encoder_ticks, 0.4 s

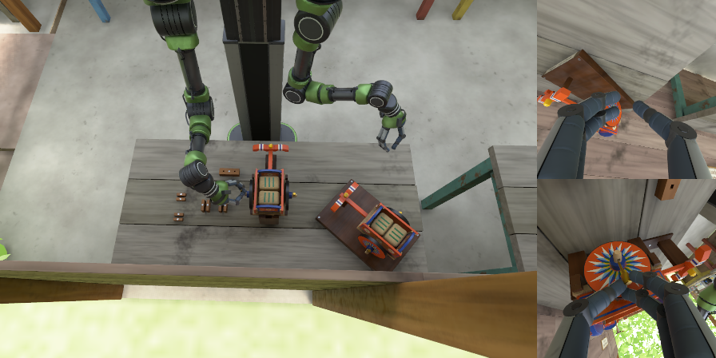R joints -6 11 104 30 -86 -154, 509 -28 155, -31 61 -73, -95 -11 31, 0, tips 0 -9 144, 12 12 147, -12 -1 142. L joints 66 -12 132 0 -72 -127, 309 561 175, 60 9 -79, -25 97 -8, 17, tips 0 17 145, 12 -17 147, -12 -16 146. Torso joints 670. Base. Camera 882 108 1302, -35 -3 -94, -3 100 -2
1975,2168,3235,2386,1072,292,0,0,-9,144,12,12,147,-12,-1,142,2801,1915,3553,2047,1231,608,17,0,17,145,12,-17,147,-12,-16,146,670,0,0,2048

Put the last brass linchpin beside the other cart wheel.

1972,2178,3220,2380,1055,304,0,0,-2,141,12,-1,141,-12,1,143,2801,1915,3553,2047,1231,608,17,0,17,145,12,-17,146,-12,-15,146,670,0,0,2048
